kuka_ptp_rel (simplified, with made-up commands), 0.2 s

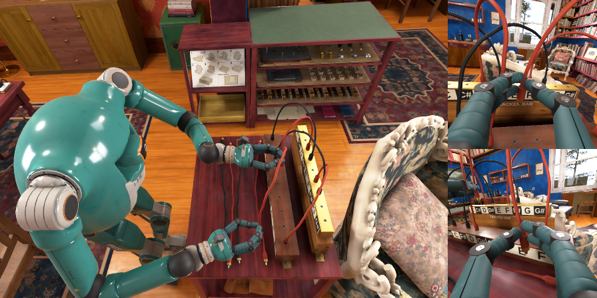R joints 12 22 1 119 53 -24 64, 540 -206 131, 91 42 2, 42 -90 -4, 3, tips 0 -10 145, 12 6 147, -12 15 146. L joints 56 20 -45 105 -34 -65 158, 626 -2 214, 99 -12 0, -12 -99 5, 3, tips 0 11 145, 12 -6 147, -12 -13 146. Torso joints 449. Base. Camera 500 -535 888, -6 65 -76, 100 2 -6

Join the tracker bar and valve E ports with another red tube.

R: PTP_REL {A1 4.72, A2 -5.35, A3 -0.16, A4 -5.56, A5 -4.61, A6 0.90, A7 0.33}
R: GRIP(0.0)
L: PTP_REL {A1 0.10, A2 -7.64, A3 7.60, A4 -11.49, A5 -6.01, A6 7.27, A7 -0.40}
L: GRIP(0.0)
L: SET_thumb({thumb_x 0.0, thumb_y -2.0, thumb_z -1.2})
L: SET_index({index_x 0.0, index_y 2.2, index_z -0.3})
L: SET_middle({middle_x 0.0, middle_y 1.2, middle_z -0.8})
